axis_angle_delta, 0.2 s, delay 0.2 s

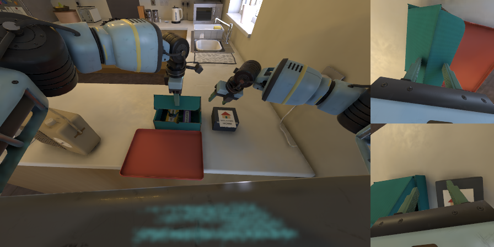R 585 -196 129, 42 24 -88, -3 -96 -28, 67. L 546 3 183, 9 0 -100, -99 12 -9, 50. Base. Head -3 49. Camera 97 -5 524, 66 -4 -75, -6 -100 0

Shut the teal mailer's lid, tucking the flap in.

right position: 6.4 3.3 -2.7; rotation: 0.57 0.75 0.32 10.2; gripper: 7.6
left position: -0.1 0.1 -0.2; rotation: -0.06 -1.00 0.03 0.7; gripper: 5.0
base: 0.0 0.0 0.0
